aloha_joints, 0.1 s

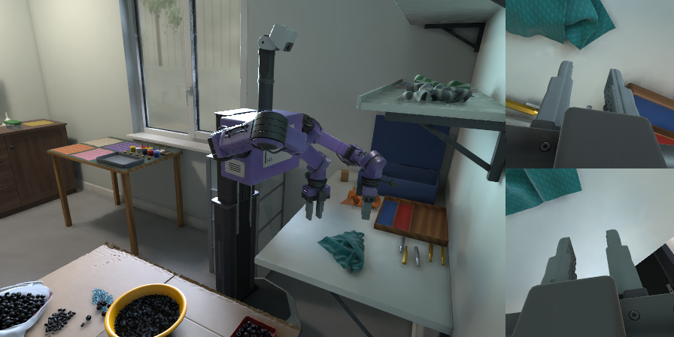R joints 115 20 60 125 -61 -70 143, 328 -25 101, 0 0 -100, -45 -89 0, 33. L joints 52 40 122 111 -71 -125 -52, 464 137 93, 3 -5 -100, -42 90 -5, 34. Torso joints 752. Base. Camera 842 -967 651, -62 71 -33, 75 67 2
[0.912, 0.705, 2.123, 1.931, -1.238, -2.186, -0.902, 0.36, 2.010, 0.341, 1.043, 2.178, -1.072, -1.226, 2.490, 0.35, 0.752, 0.000, 0.000, 0.000]

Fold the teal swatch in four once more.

[0.909, 0.710, 2.122, 1.932, -1.237, -2.186, -0.906, 0.36, 1.977, 0.369, 1.058, 2.173, -1.086, -1.259, 2.297, 0.35, 0.752, 0.000, 0.000, 0.000]
